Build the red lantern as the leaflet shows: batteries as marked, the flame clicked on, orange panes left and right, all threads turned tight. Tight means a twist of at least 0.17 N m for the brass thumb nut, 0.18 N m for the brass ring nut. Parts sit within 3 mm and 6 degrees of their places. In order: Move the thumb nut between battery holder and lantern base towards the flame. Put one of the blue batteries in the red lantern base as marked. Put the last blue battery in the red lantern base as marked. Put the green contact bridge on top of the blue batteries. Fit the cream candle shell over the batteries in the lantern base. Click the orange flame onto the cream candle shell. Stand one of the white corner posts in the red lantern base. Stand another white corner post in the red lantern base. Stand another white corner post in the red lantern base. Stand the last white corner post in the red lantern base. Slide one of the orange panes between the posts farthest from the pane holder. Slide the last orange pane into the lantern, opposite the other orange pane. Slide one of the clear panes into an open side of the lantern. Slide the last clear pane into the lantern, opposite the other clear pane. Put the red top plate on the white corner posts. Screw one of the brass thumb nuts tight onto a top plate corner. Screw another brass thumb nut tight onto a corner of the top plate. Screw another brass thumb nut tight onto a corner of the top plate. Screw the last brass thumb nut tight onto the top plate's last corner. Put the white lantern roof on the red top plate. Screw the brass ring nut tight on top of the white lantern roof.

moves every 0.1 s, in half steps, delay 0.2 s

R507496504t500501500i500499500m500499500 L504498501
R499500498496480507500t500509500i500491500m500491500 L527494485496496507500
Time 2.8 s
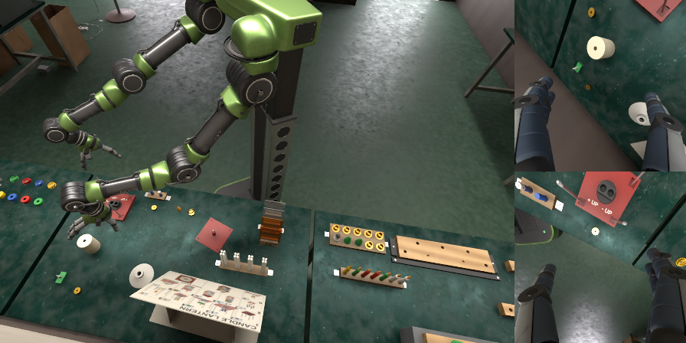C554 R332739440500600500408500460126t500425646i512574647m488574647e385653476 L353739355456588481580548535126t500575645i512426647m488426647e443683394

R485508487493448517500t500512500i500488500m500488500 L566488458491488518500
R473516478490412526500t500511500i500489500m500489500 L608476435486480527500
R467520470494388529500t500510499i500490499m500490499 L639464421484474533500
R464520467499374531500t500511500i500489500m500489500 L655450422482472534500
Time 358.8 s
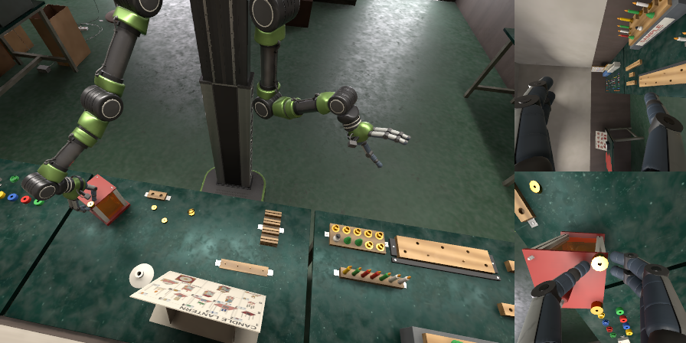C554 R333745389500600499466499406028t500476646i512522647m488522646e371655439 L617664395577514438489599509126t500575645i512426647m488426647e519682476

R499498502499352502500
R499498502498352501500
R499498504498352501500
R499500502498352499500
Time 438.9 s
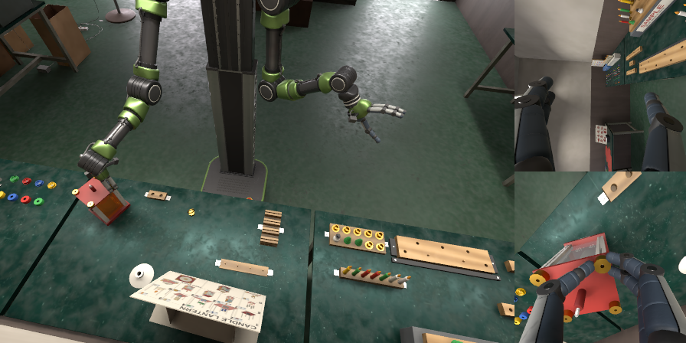C554 R347746411500600499572499431016t500484645i512517646m488518646e393667475 L623664424578514439489599509126t500575645i512426647m488426647e524682504

R501496502501630498500
R499496502501630498500
R499496502501630498500
R499496502501630498500
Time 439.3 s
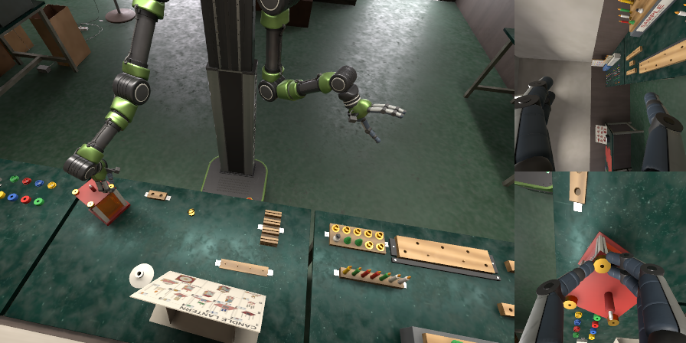C554 R348746411499600499501499400016t500484645i512517646m488517646e385659466 L623664424578514439489599509126t500575645i512426647m488426647e524682504

R499496502499630498500
R500496500499630498500
R500496500499630498500
R498496499498630499500
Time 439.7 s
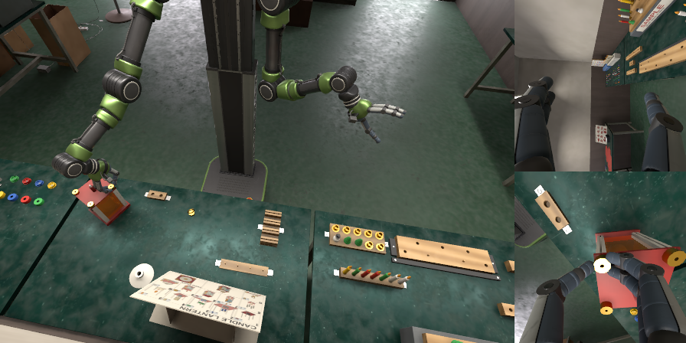C554 R348746411499600500437500423016t500484645i512517646m488517646e379656465 L623664424578514439489599509126t500575645i512426647m488426647e524682504

R498496499496630499500
R498496499496630499500
R498496499496630499500
R498496499496632499500
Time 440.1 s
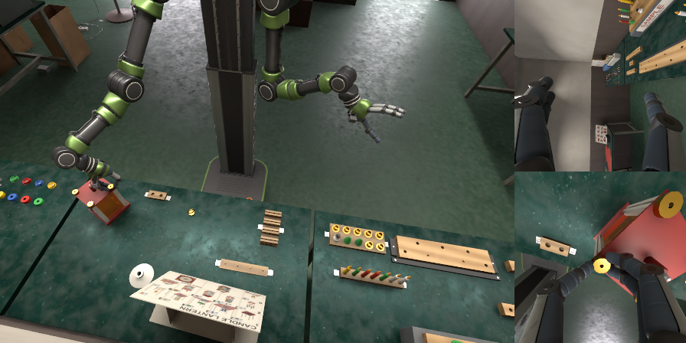C554 R348745411499600501402499481016t500483645i512516646m488517646e379662474 L623664424578514439489599509126t500575645i512426647m488426647e524682504

R498496499496632499500
R498496499496632499500
R498496499496632501500
R498496501496630501500
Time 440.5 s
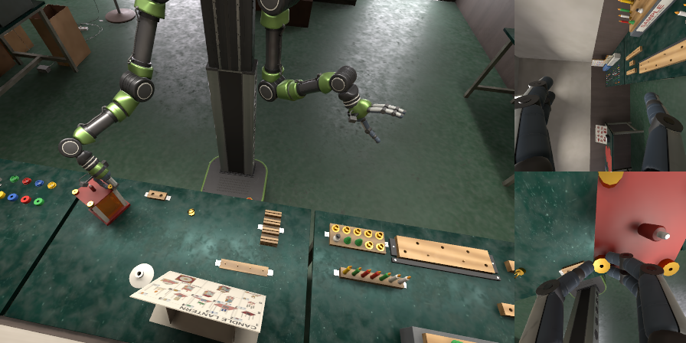C554 R348745410499600502409499541016t500483645i512516646m488516646e385670485 L623664424578514439489599509126t500575645i512426647m488426647e524682504

R498498501495624503500
R498496501495592503500
hold
hold
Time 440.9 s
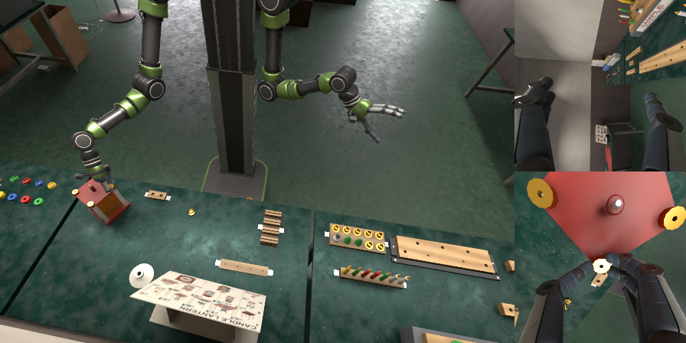C554 R348746410501600502465498594016t500483645i512516646m488516646e393676494 L623664424578514439489599509126t500575645i512426647m488426647e524682504

R498496501496508501500
hold
hold
R498496501
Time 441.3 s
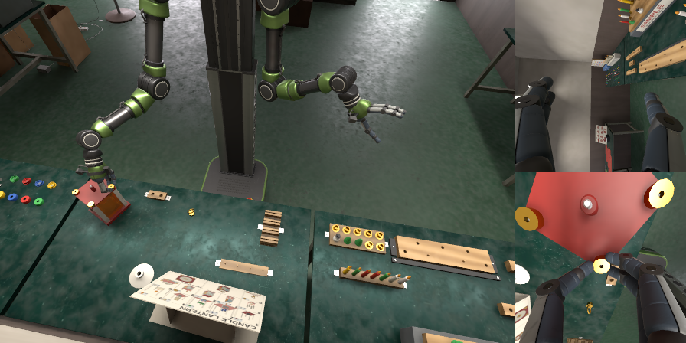C554 R348746410500600501487499599016t500483645i512516646m488516646e396677497 L623664424578514439489599509126t500575645i512426647m488426647e524682504

Rt500507498i500496499m500497499
R498496501499500502500t500502500i500499500m500499500
R498496501499492502500t500499500i500501500m500501500
R497496503499454502500t500498500i500502500m500502500
R499496504500412500500t500497500i500503500m500503500
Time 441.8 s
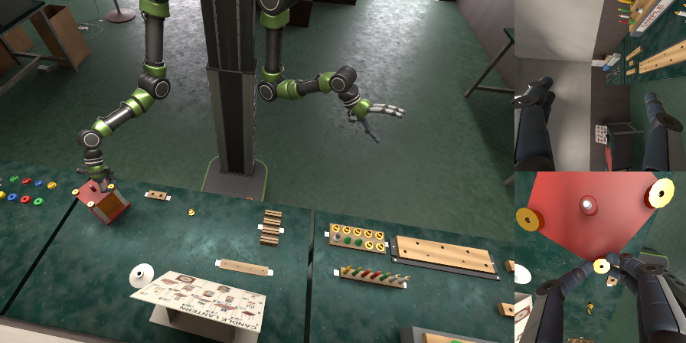C554 R348746410500600500488500599017t500483645i512516646m488517646e396678497 L623664424578514439489599509126t500575645i512426647m488426647e524682504

R499496504500378500500t500497500i500504500m500503500
R501496502501362498500m500503500
R502496501499354498500t500498499
R502496501499352498500t500499499
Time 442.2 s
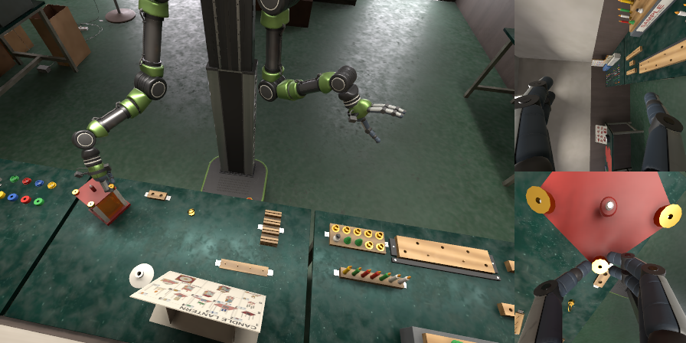C554 R348745411499600501462499592022t500479646i512518646m488519646e392676493 L623664425578514439489599509126t500575645i512426647m488426647e524682504

R501494502501352498500
R501494502501352498500t500501500
R503494503502352499500t500501500
R503496503502350499500
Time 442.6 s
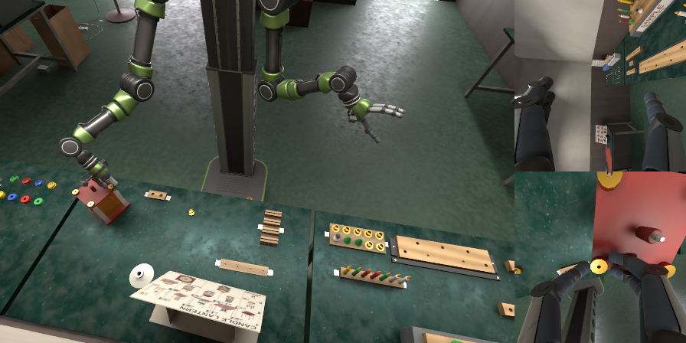C554 R348745410499600500404499528027t500477645i512521646m488521646e383668482 L623664424578514439489599509126t500575645i512426647m488426647e524682504

R503496505502350499500
R503496505502350499500
R501494504502352499500
R501494502502352499500
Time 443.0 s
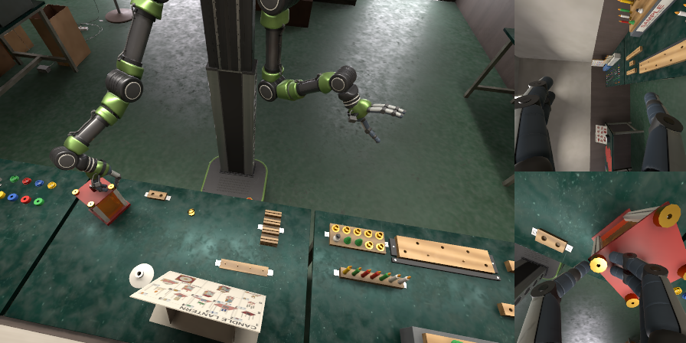C554 R348745411499600499413498450027t500477645i512521646m488521646e379659470 L623664424578514439489599509126t500575645i512426647m488426647e524682504

R501496502504352501500i500501500
R501498502501350502500t500499500
R501498502501350502500m500501500
R499498502501350502500i500501500
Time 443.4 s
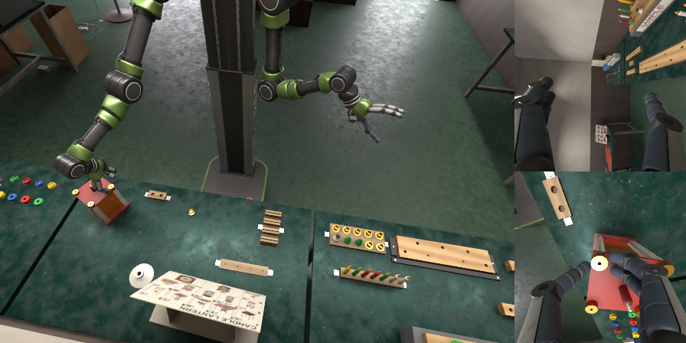C554 R347745411500600499476499403026t500478645i512521646m488521646e382657465 L623664424578514439489599509126t500575645i512426647m488426647e524682504

R499496504501350502500
R499498504501350504500
R499498502501350504500
R499500502499350504500
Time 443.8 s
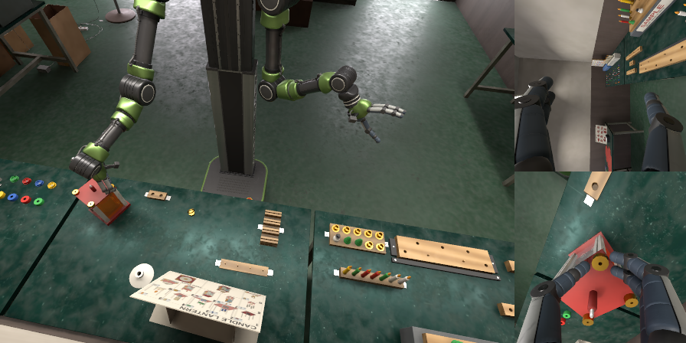C554 R347745410501600499554499416028t500477645i512522646m488522647e391665472 L623664424578514439489599509126t500575645i512426647m488426647e524682504

R499500502499352504500
R499500502497352503500
R500500500497354503500
R498498499497360503500
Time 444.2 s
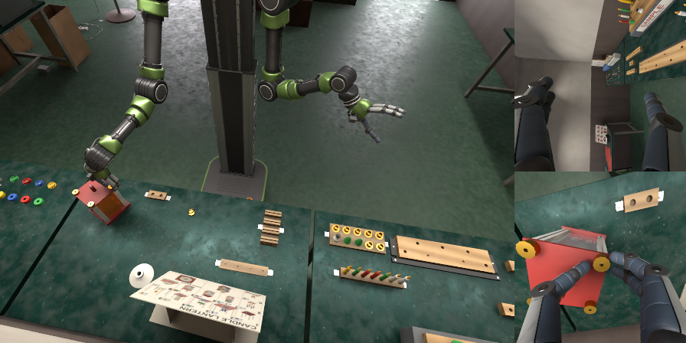C554 R348745410501600501596499472028t500477645i512522646m488522647e398674485 L623664424578514439489599509126t500575645i512426647m488426647e524682504

R496496499495396503500
R496496499495438503500
hold
hold
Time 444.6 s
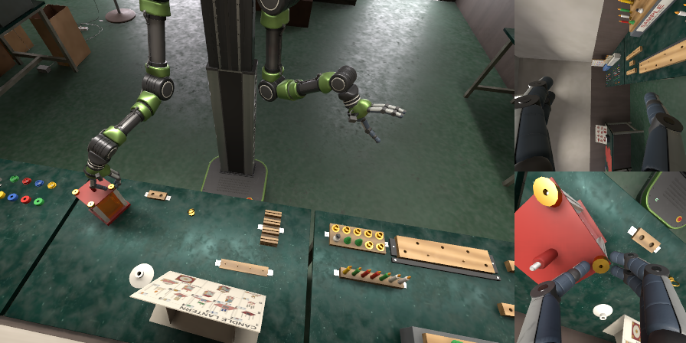C554 R348745411500600502585499553028t500477645i512522646m488522647e401678496 L623664425578514439489599509126t500575645i512426647m488426647e524682504

hold
hold
Rt500502500i500497500m500497500
R499500502t500504500i500495500m500495500
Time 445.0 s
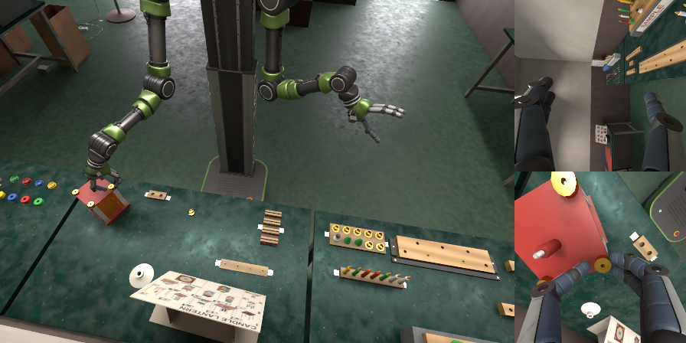C554 R347745410500600500578500563028t500477645i512522646m488522647e401678497 L623664424578514439489599509126t500575645i512426647m488426647e524682504

hold
R499500502500508500500t500504500i500495500m500495500
R499498502500540500500t500504501i500495500m500501500
R499498502501576498500i500499500m500501500
R498498501500606500500t500504501i500501500m500501500
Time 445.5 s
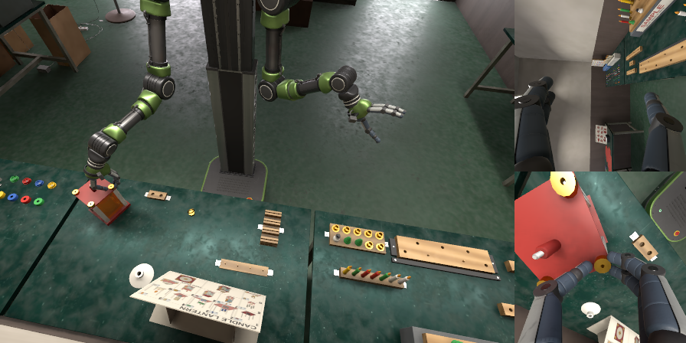C554 R347745410500600500578500562021t500480645i512518647m488519647e401678497 L623664424578514439489599509126t500575645i512426647m488426647e524682504

R498498501500620500500t500502499i500498499m500496499
R498498501499628502500t500505497i500494498m500493498
R499496502499630502500t500507496i500491497m500491497
R499496502501630502500
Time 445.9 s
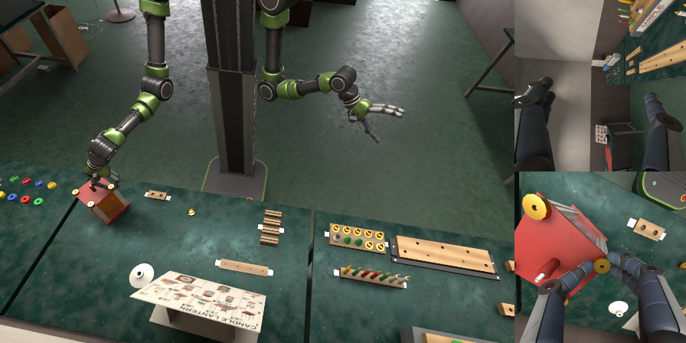C554 R347745411501600500598499520018t500483646i512518647m488520647e400677492 L623664424578514439489599509126t500575645i512426647m488426647e524682504

R499496504501630502500m500493498
R499496504502630501500
R499494504502630501500m500494499
R499494502502630501500
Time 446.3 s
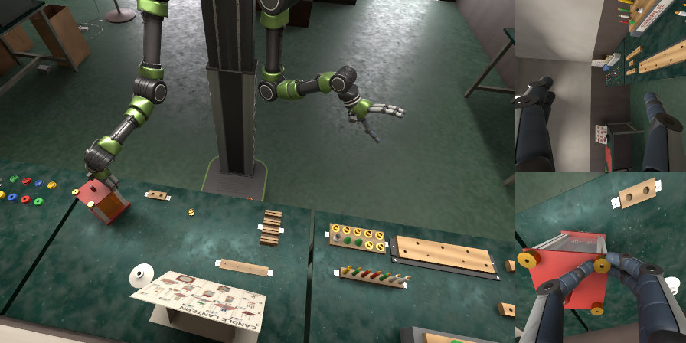C554 R348746411501600499588499452016t500483645i512516646m488517646e396671480 L623664424578514439489599509126t500575645i512426647m488426647e524682504

R499494502502630499500
R499494502502630499500
R499494504501630498500
R499494504501630498500
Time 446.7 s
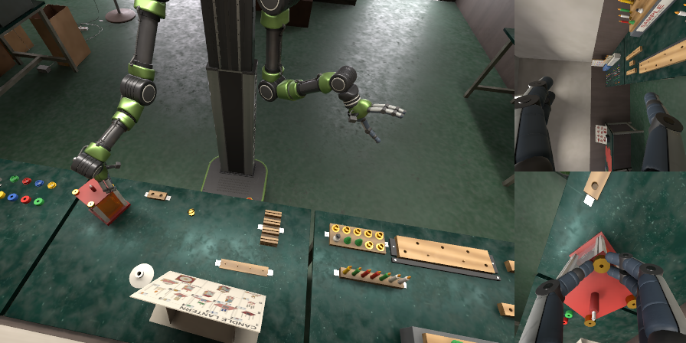C554 R348746411500600499544499410016t500483645i512516646m488516646e389663470 L623664424578514439489599509126t500575645i512426647m488426647e524682504

R499494502501630498500
R499496502501630498500
R499496502501630498500
R499496502501630498500
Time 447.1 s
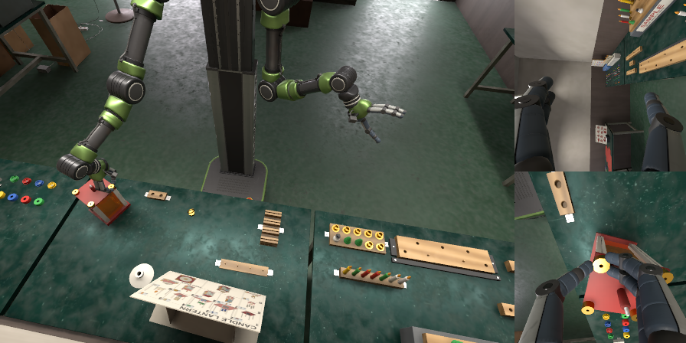C554 R348746411499600499467499406016t500482645i512515646m488516646e382657465 L623664424578514439489599509126t500575645i512426647m488426647e524682504

R499494502499630496500
R500496500499630498500
R500496500497630497500
R500496500497630497500t500509497i500495499m500497499
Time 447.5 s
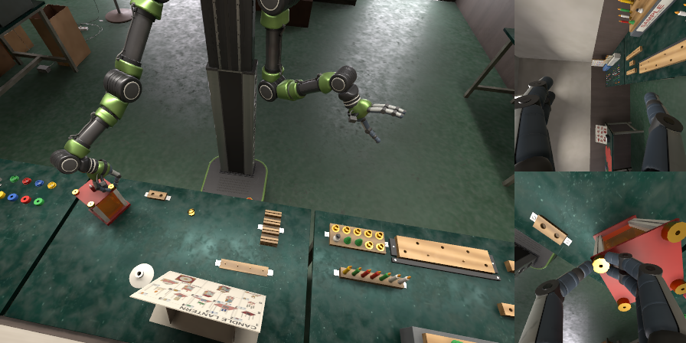C554 R348746411498600500414499449016t500482645i512515646m488516646e379658469 L623664424578514439489599509126t500575645i512426647m488426647e524682504

R500494500497632497500
R500494500497632497500
R498496499496632499500
R498496499496630499500
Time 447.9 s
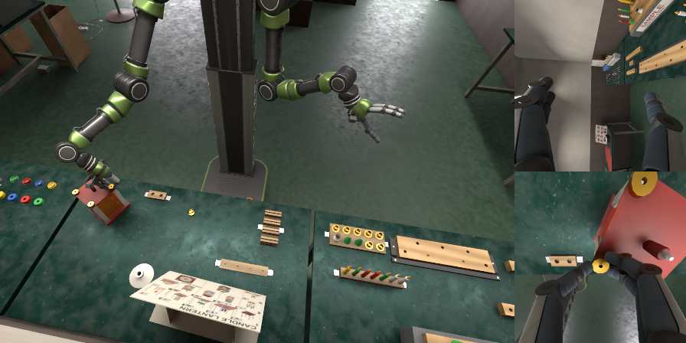C554 R348746411499600501401499517016t500482645i512514646m488516646e382666479 L623664424578514439489599509126t500575645i512426647m488426647e524682504

R498496499496630499500
R498496499496630499500
R498496499496624501500
R498496499496590501500
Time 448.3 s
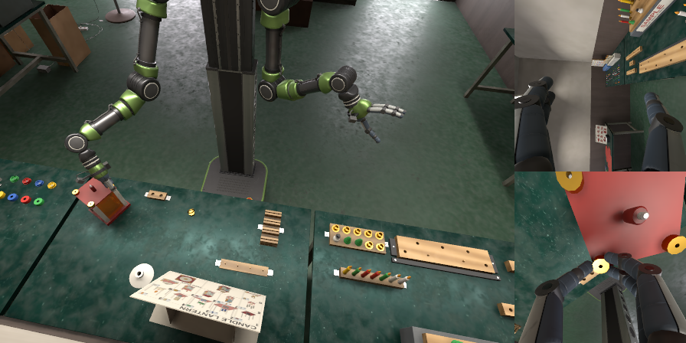C554 R348746410500600501436499577016t500482645i512514646m488516646e389674490 L623664424578514439489599509126t500575645i512426647m488426647e524682504

R498496499496552501500
Rt500508498i500496499
Rt500506498i500497499m500497499
hold
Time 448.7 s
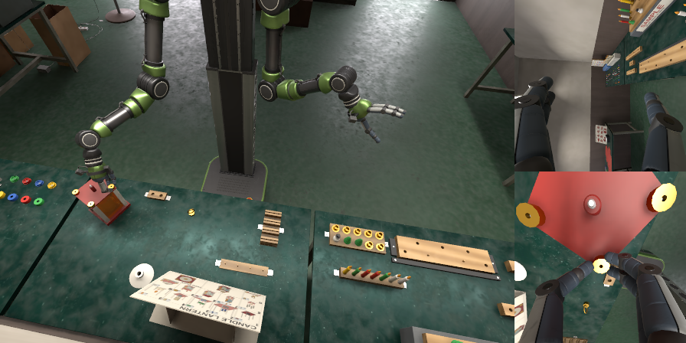C554 R348746410501600501485500599016t500482645i512515647m488516647e395677496 L623664424578514439489599509126t500575645i512426647m488426647e524682504

Rt500507497i500495498m500496498
Rt500506498i500496498m500496499
Rt500502500i500498500m500499500
R499496502499492502500t500499500i500501500m500501500
R499496504500456500500t500497500i500502500m500502500
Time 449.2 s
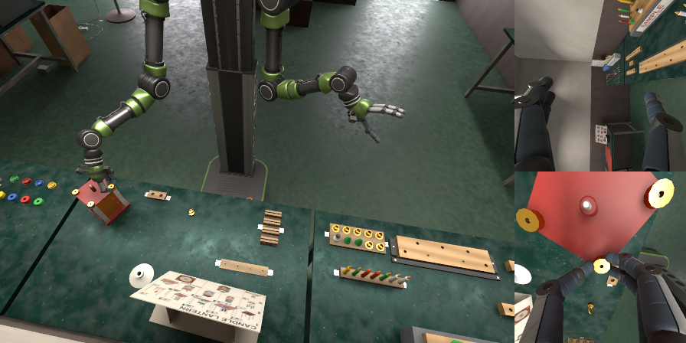C554 R348746410500600500488500599016t500483645i512516647m488517647e396678497 L623664424578514439489599509126t500575645i512426647m488426647e524682504

R499496504500412500500t500496500i500503500m500503500
R499496504500378500500t500496500i500505500m500504500
R501496502498360499500t500496500i500506500
R502496501498354499500t500496500i500504500
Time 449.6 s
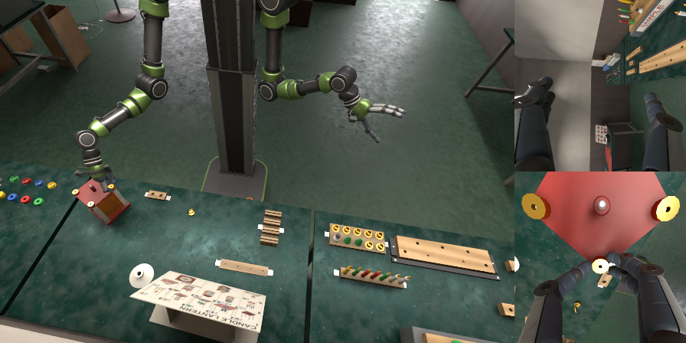C554 R348745411500600501462499593022t500479645i512518647m488520647e394677495 L623664425578514439489599509126t500575645i512426647m488426647e524682504

R502496501499352498500t500499500
R503494503501352498500
R503494503501350498500
R503494503502350499500
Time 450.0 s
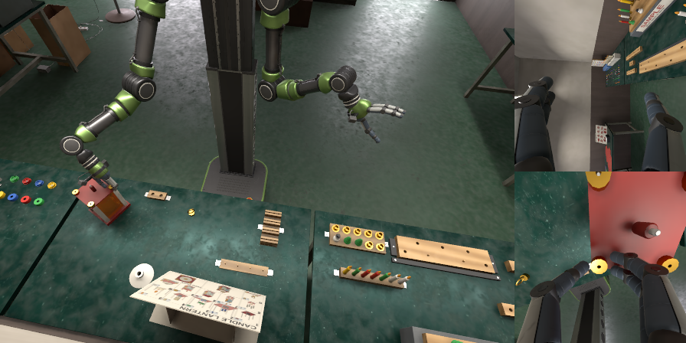C554 R348745410498600499408499538030t500475645i512522647m488522647e385671485 L623664424578514439489599509126t500575645i512426647m488426647e524682504

R503496503502350499500
R503496505504352499500
R503496505504352499500
R503494505504352499500
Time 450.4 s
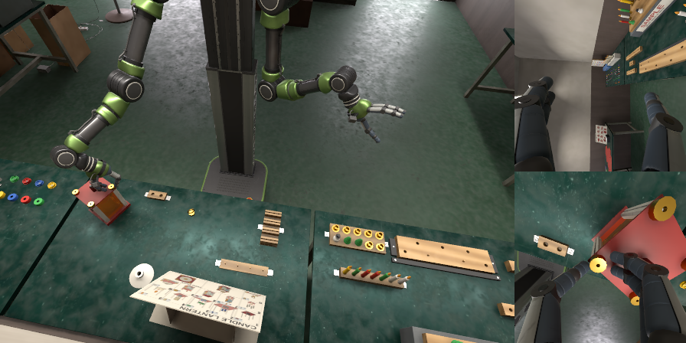C554 R347745410499600498409498459029t500476645i512522647m488522647e379661473 L623664424578514439489599509126t500575645i512426647m488426647e524682504

R501496504502350501500
R501496504502350501500
R501496504501350502500
R501498504503350503500
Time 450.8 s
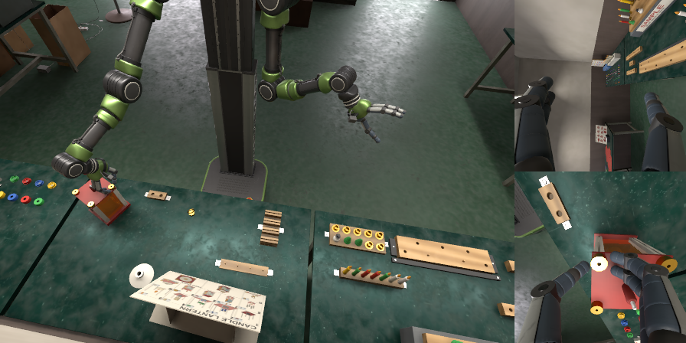C554 R347745411500600498466499406029t500476645i512522647m488522647e380656465 L623664424578514439489599509126t500575645i512426647m488426647e524682504

R501498502503350503500
R499498502501350502500
R499498502501350504500
R499498504499350504500
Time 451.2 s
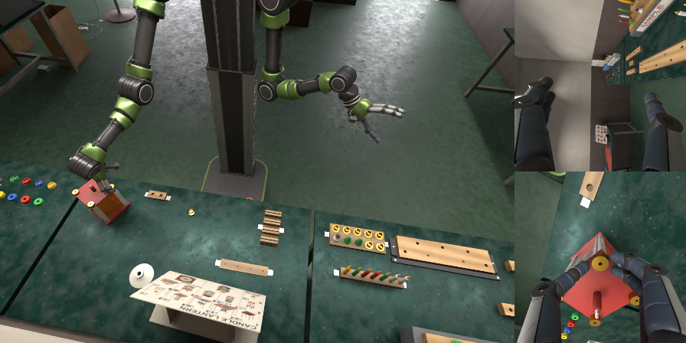C554 R348745410501600499545499411029t500476645i512522647m488522647e389663469 L623664424578514439489599509126t500575645i512426647m488426647e524682504

R499498504499350504500
R499500502499350504500
R498500501499350504500
R498500501497352503500
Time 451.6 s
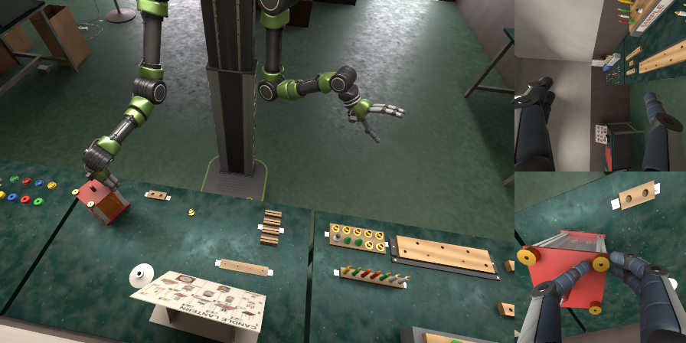C554 R348745411502600500596498471029t500476645i512522647m488522647e397672482 L623664424578514439489599509126t500575645i512426647m488426647e524682504

R498498499495360503500
R496496499495396503500
R496496499
R498498499495474503500
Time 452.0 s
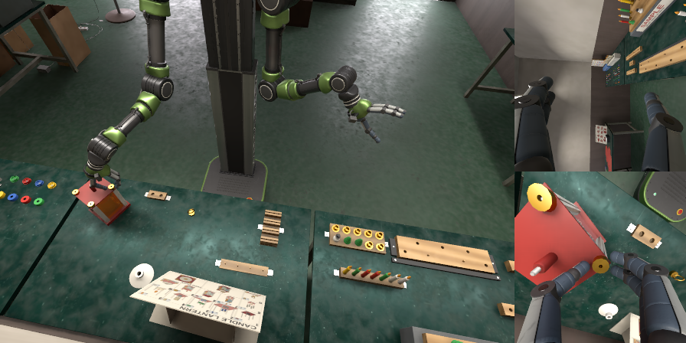C554 R348745411501600502588498548029t500476645i512522647m488522647e400677494 L623664424578514439489599509126t500575645i512426647m488426647e524682504

hold
hold
hold
Rt500503500i500496500m500496500
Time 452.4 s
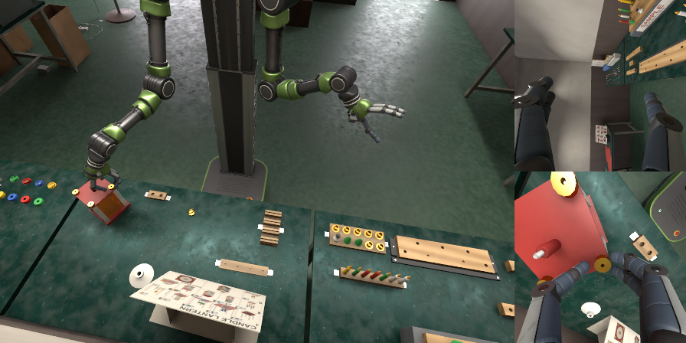C554 R347745410500600500578500563029t500476645i512522647m488522647e401678497 L623664424578514439489599509126t500575645i512426647m488426647e524682504

Rt500505500i500494500m500494500
Rt500505500
R499500502501508498500t500505500i500494500m500494500
R499500502501538498500t500505500i500497499m500499499
R498498501501576498500t500505500i500499499m500500499
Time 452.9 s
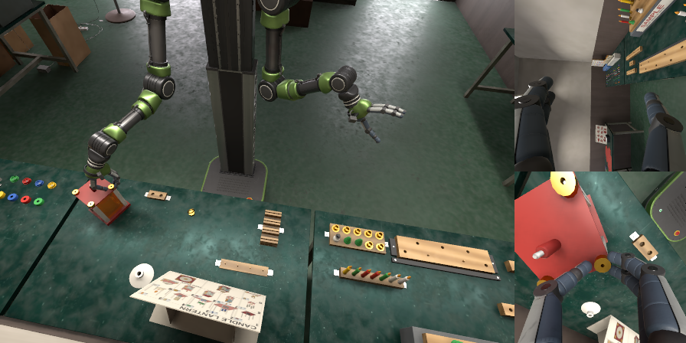C554 R347745410500600500578500563021t500480645i512518647m488519647e401679497 L623664424578514439489599509126t500575645i512426647m488426647e524682504

R498498501500604500500t500501500i500497499m500496499
R498498501499620502500t500505498i500495499m500493498
R499498504501626502500t500507497i500492498m500490498
R499496502501628502500t500508496m500490497
